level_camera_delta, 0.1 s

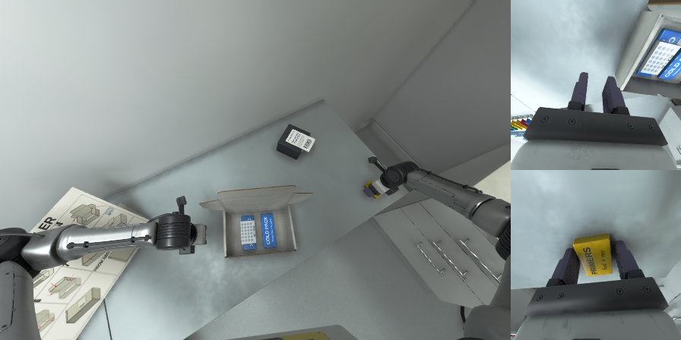R 515 777 255, 0 100 0, 86 0 52, 59. L -191 636 45, 0 100 0, 100 0 9, 27. Base. Head -6 66. Camera 789, 0 91 41, 100 0 0

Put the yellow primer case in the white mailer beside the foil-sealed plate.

R501500500500500500498 L500500500 B500500500 E501500
